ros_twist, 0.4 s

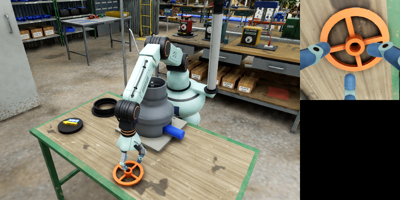R 595 158 78, 1 0 -100, 72 -70 1, 57, tips 0 -39 147, 31 18 147, -30 17 147. Base. Camera 1051 607 732, -70 -52 -49, -61 80 1

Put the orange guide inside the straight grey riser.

twist: {linear: {x: 0.006, y: 0.006, z: -0.031}, angular: {x: -0.01, y: 0.04, z: -0.02}}
gripper: {position: 0.027}
thumb: {thumb_x: 0.000, thumb_y: 0.051, thumb_z: -0.008}
index: {index_x: -0.042, index_y: -0.026, index_z: -0.015}
middle: {middle_x: 0.041, middle_y: -0.025, middle_z: -0.013}
cmd_vel: {linear: {x: 0.000, y: 0.000}, angular: {z: 0.000}}
